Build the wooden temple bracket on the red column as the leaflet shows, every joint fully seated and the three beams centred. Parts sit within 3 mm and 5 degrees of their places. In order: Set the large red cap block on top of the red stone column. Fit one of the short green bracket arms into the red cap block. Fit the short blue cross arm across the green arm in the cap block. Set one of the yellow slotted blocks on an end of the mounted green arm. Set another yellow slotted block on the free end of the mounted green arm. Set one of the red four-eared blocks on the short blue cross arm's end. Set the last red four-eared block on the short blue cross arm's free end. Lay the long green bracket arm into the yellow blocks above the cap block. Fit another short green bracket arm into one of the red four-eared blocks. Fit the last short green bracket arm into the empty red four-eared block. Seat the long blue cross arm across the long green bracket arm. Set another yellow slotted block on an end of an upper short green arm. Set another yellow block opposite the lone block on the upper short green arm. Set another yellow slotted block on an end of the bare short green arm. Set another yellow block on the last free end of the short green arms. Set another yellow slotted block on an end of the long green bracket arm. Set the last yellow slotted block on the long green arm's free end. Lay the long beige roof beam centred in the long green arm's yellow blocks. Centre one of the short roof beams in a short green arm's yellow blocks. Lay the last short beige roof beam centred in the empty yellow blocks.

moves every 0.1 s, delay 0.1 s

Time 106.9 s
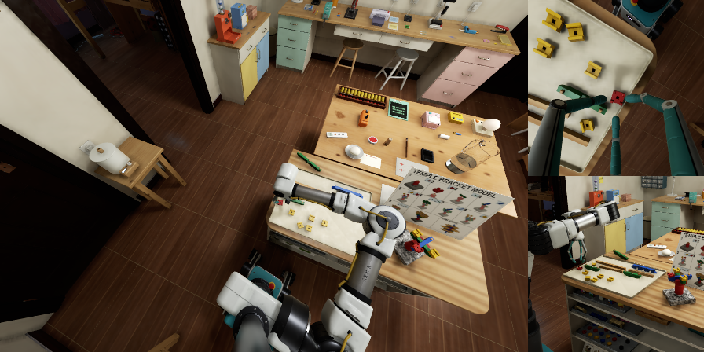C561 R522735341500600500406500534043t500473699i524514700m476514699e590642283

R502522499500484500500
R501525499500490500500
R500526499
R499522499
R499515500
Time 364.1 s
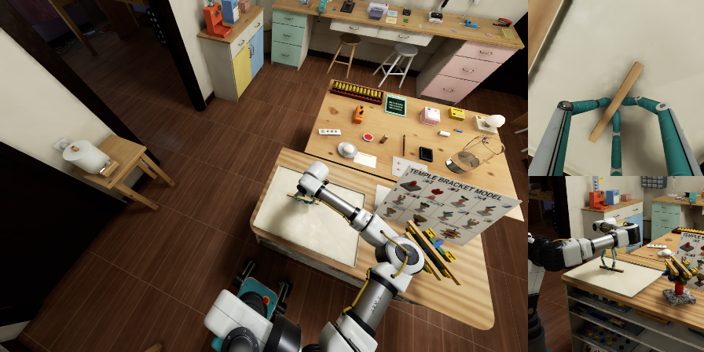C561 R550729339500600500470500405021t500482700i514509700m487508700e596647260

Ri495497500
Ri495496500
Rt500504499i497497499m504497499
Rt500509497i494494496m510494496
Rt500512496i490492495m513492495
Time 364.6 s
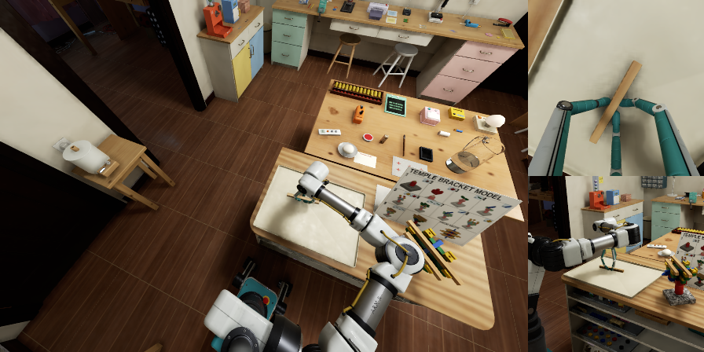C561 R550729339500600500470500405018t500482700i510507700m487508700e596647260

Rt500512496m508494497
Rt500511497i492492496m506494497
hold
Rt500510497
hold
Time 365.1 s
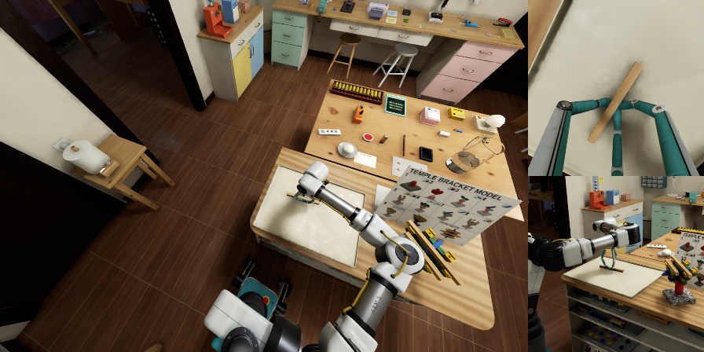C561 R550729339500600500470500405011t500483699i505507698m494507697e596647260

hold
R499496500
R499491500e499494501
R499481500e499489500
R498472499e499485499
R498469499e499486499
R498472499e499488499
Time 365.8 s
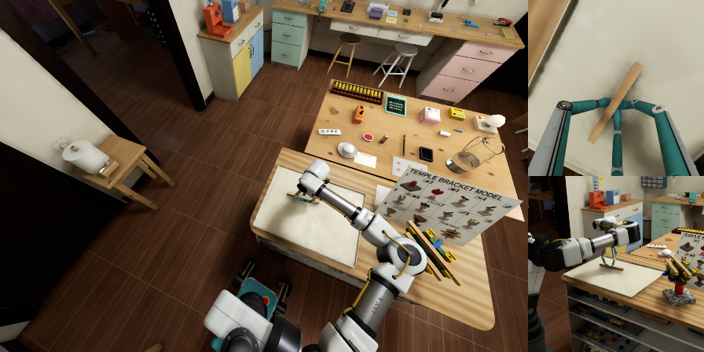C561 R550724339500600500470500405011t500483699i505507698m494507697e596642259

R499481500
R499489500
hold
Ri496492497m504494498
hold
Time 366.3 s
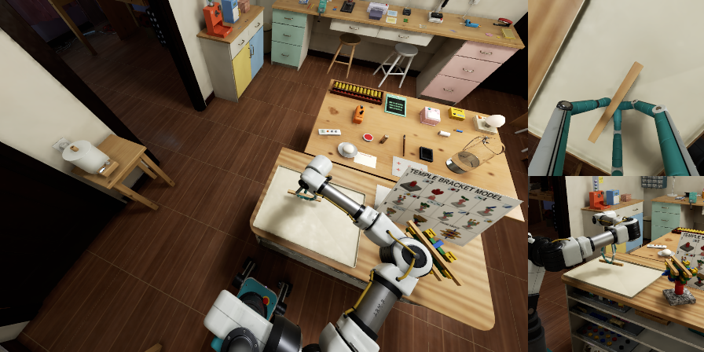C561 R550718339500600500470500405010t500483699i504507697m494507697e596640259

hold
hold
R500498499
R504495497500501500500t500511496i497492498m503493498
R510489493500502500500
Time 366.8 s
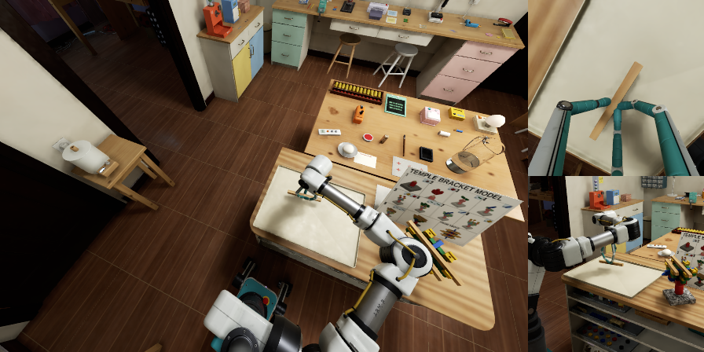C561 R550718339500600500470500405010t500483699i504507697m494507697e596640259

R522479487501505500500
R534470480501507500500
R545463474502510500500e528484462
R551459470501511500500e530482455
R554458469502511500500e528482454
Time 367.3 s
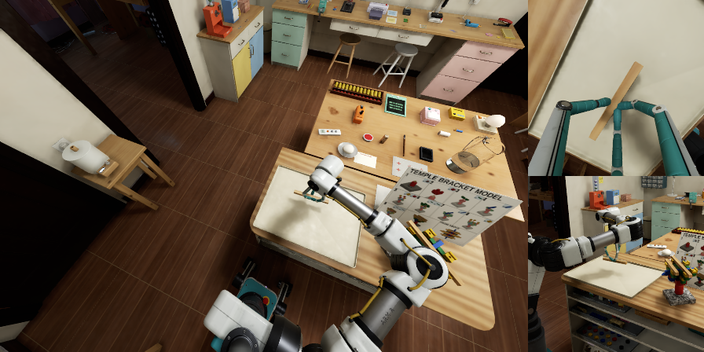C561 R561709333500600502462502407010t500483699i504507697m494507697e604635248

R555457468501511500500e526484453
R555457468501512500500t500511497i498491498
R555457468501512499500
R555457468501512499500
R555457468502512499500i495493497m504494498e516491457
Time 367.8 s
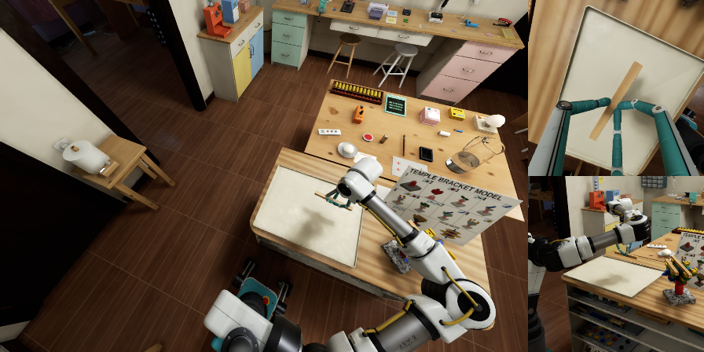C561 R582693321501600504448504414010t500482699i504506698m494507697e613630230

R556458468502512499500e514491457
R556461467502512499500e512491458
R558468466502512499500e511495459
R560477465501512499500
R563486464501513499500
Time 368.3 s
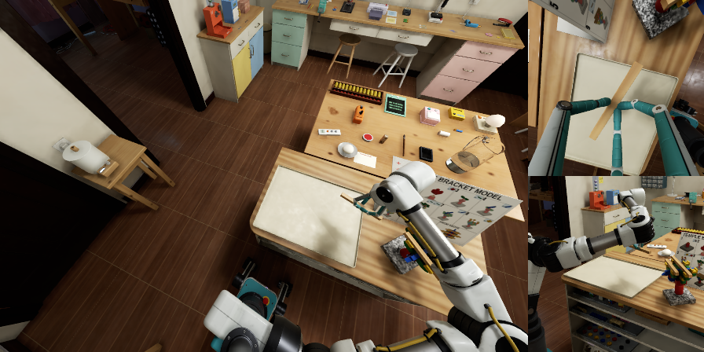C561 R602680310502600507437506423010t500482699i504507697m494507697e617626217

R564492463501514499500
R565496463502514498500e509510462
R565498462502514498500
R566498462502514498500
R566498462502514498500
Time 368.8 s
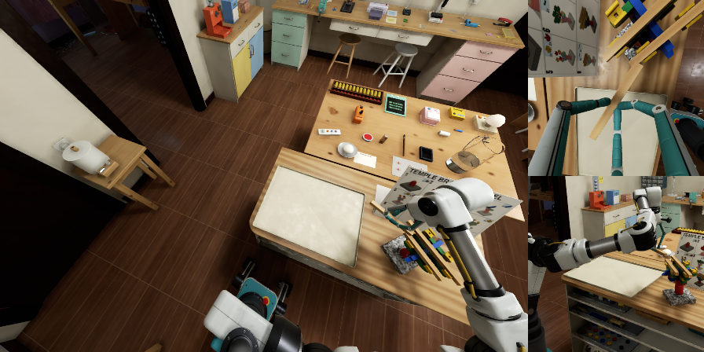C561 R626676297504600508424509435010t500482699i504507697m494507697e620629202

R566499463502514498500
R565499463501514498500e503508476
R565499462501514498500e502506480
R562500464501513498500e501505483
R554504468501512498500
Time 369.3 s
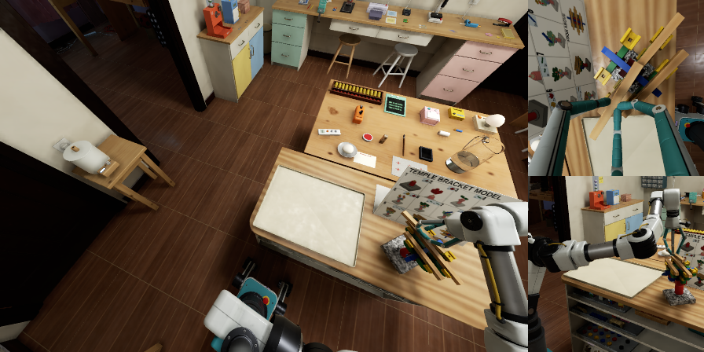C561 R652677283508599509414511451010t500482699i504507697m494507697e621633192

R543508475501509498500
R527510483501506498500
R514511491
hold
R500504499500501499500
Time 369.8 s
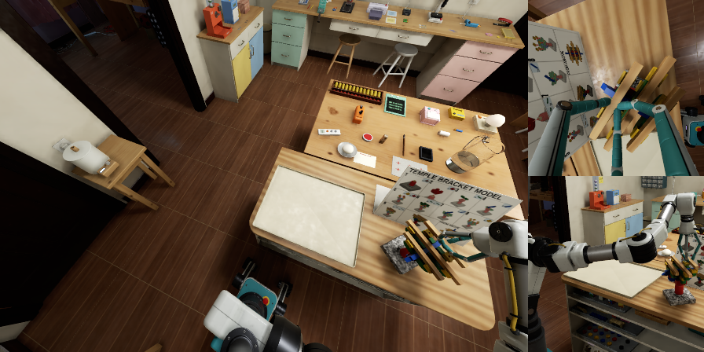C561 R669680273510599510409514461010t500482699i504507697m494507697e621636187

hold
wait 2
R499498499
hold
R499499499
R498500499501500500500
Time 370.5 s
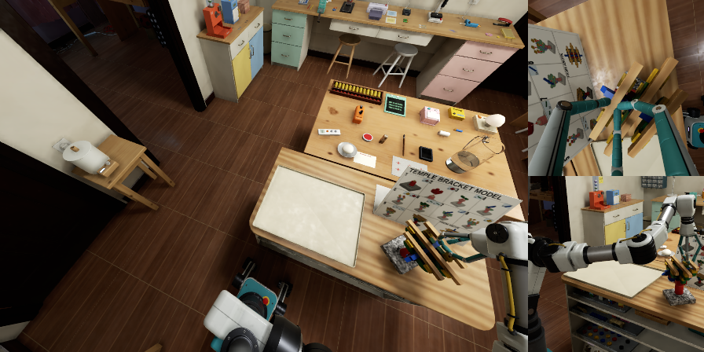C561 R669681273511599510409514462010t500482699i504507697m494507697e622636187

R498501499
R498502499
R498502500501499501500
R498502500
R498502500
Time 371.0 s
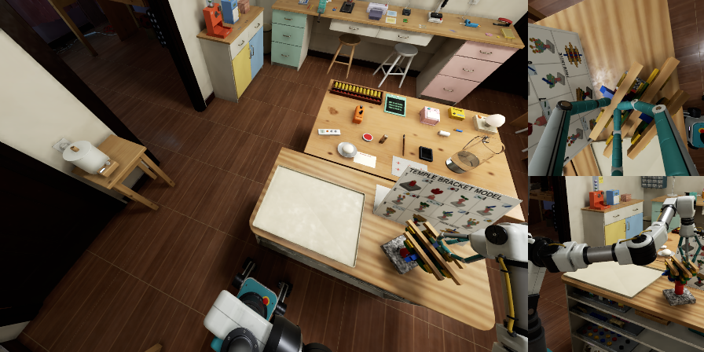C561 R669682273511599511409514462010t500482699i504507697m494507697e622637186

R498503499501500500500
R498503500
R498503499
hold
hold
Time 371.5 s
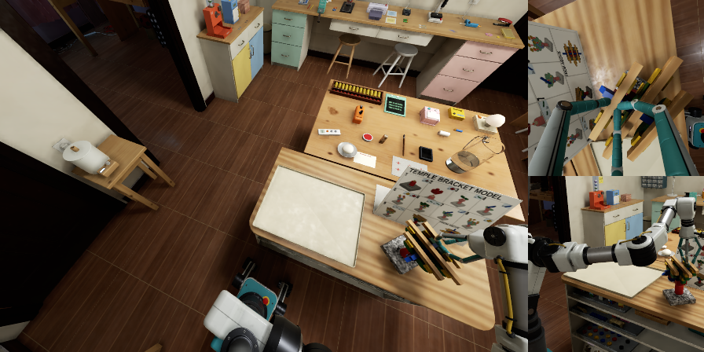C561 R669684273510599512409514462010t500482699i504507697m494507697e622638185

hold
R499499500
hold
hold
hold
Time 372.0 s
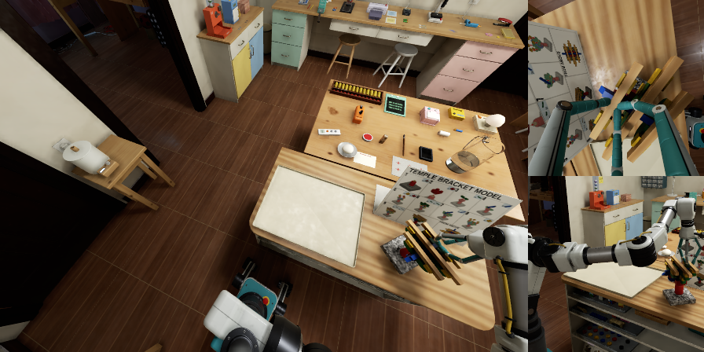C561 R669684273510599512409514462010t500483699i504507697m494507697e622638185

hold
hold
hold
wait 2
R498499499
hold
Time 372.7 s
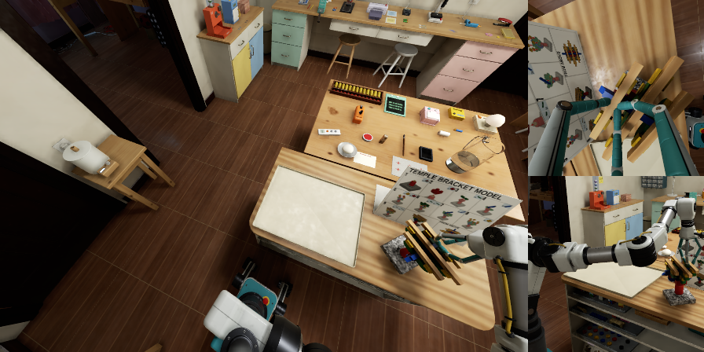C561 R669684273510599512409514462010t500483699i504507697m494507697e622638185

R498500499501500500500
hold
R498500499i496492498m505494498
Rt500508498i497494499m504496499
R498500500500499500500t500503499i499498499m501499499
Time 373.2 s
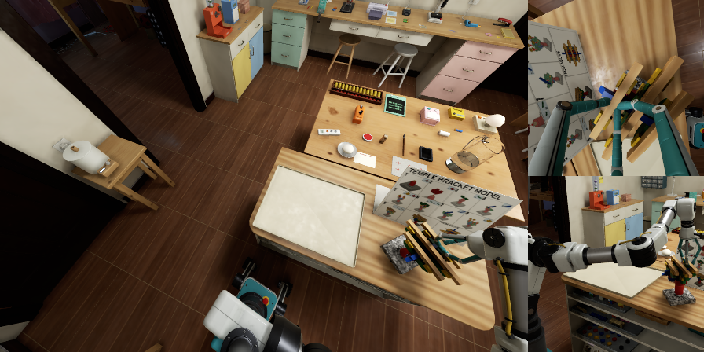C561 R669685273510599512409514462010t500482699i504507698m494507697e622638184

Rt500499500i500501500m499500500
Rt500499500i501501500m499501500
Rt500499500i502501500m498501500
Rt500498500i503501500m498501500
Rt500495500i507503501m493503501
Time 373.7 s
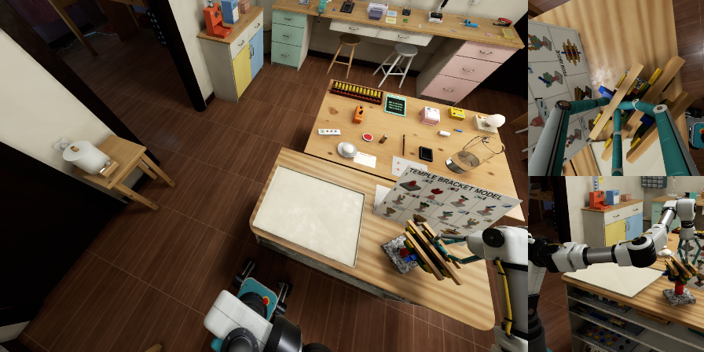C561 R669685273510599512409514461015t500480699i506508698m492508697e622638184

Rt500496500i510503501m492503501
Rt500499500i509502501m492502502
Rt500502500i506501501
Ri503500501m497500501
R498496499
R498493499i501500500
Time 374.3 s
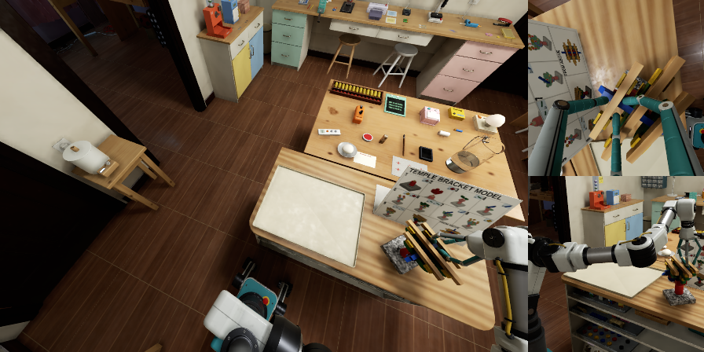C561 R669685273510599512409514461030t500478699i518511699m482511699e622638184

R498486499i501500500
R497478497499500501500
R494468493497500502500
R490461487495500504500
R485458481493500506500e496481511
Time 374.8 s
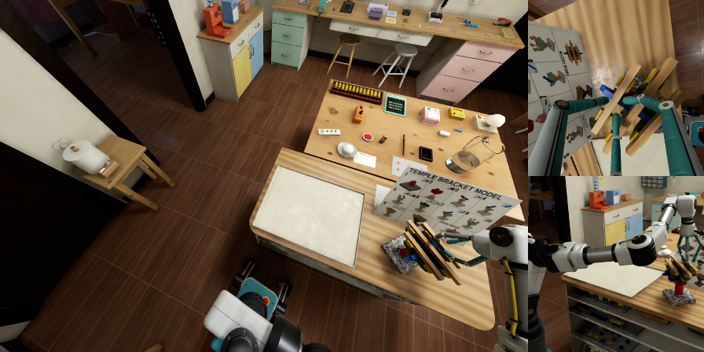C561 R668680272509599512409513461031t500478699i519511699m481511699e622637185

R483460477491500507500e496481511
R484467478491500506500e496482509
R487475483493500505500e497485509
R492485490e498490506
hold
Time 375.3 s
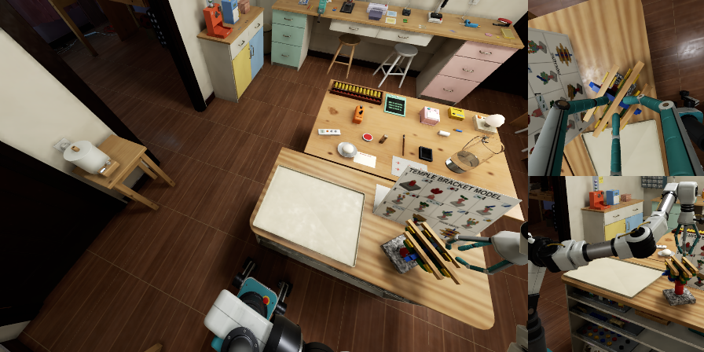C561 R663667265502600502408502460031t500478699i519511699m481511699e621630189

hold
hold
hold
hold
R496504502t500499500m499501500
R494510505
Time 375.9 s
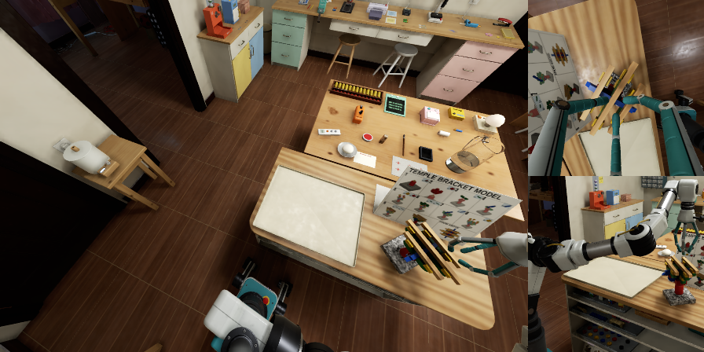C561 R662665263500600500408500460031t500478699i519511699m481511699e620629189

R491520510500501500500
R489527513
R489528513
R490523511500501500500
R493514506
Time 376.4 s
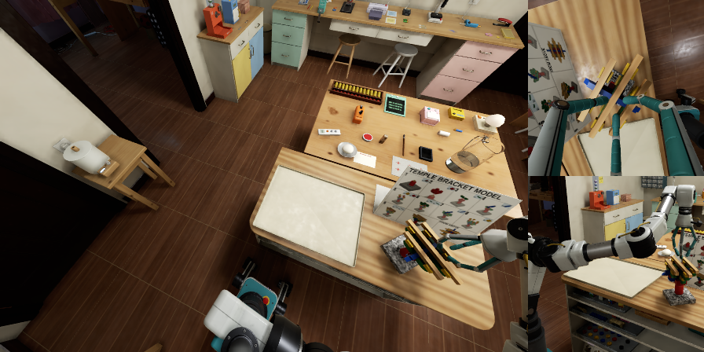C561 R659674267500600500408500461033t500477699i519511699m481512699e621632189

hold
hold
hold
hold
R499501500
R499505500
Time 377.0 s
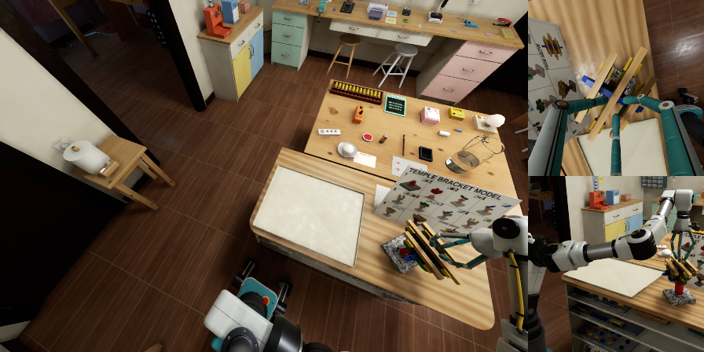C561 R658677269500600500408500462033t500477699i519511699m481512699e621633189

R499510500
R498514500
R498517500
R498517500
R498515500e501504497
